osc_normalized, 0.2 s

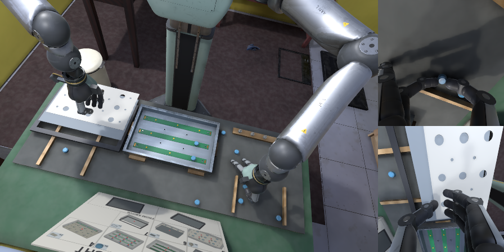R 450 -242 947, 1 0 -100, -100 0 -1, 10, tips 0 -15 145, 23 13 146, 0 13 146, -23 13 146. L 568 357 854, 0 1 -100, 93 38 0, 11, tips 0 17 129, 23 -95 135, 0 -12 130, -23 -96 135. Base. Camera 791 114 1608, -48 -1 -88, -21 97 11

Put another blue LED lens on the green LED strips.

[0.000, 0.000, 0.000, 0.000, 0.000, 0.000, 0.84, 0.000, 0.000, 0.000, 0.000, 0.000, 0.000, 0.000, 0.000, 0.000, 0.000, 0.000, 0.000, 0.001, 0.003, 0.064, 0.000, 0.000, 0.000, 1.00, 0.000, 0.000, 0.000, 0.000, 0.006, 0.004, 0.000, 0.000, 0.000, 0.000, 0.025, 0.016, 0.000, 0.000, 0.000]
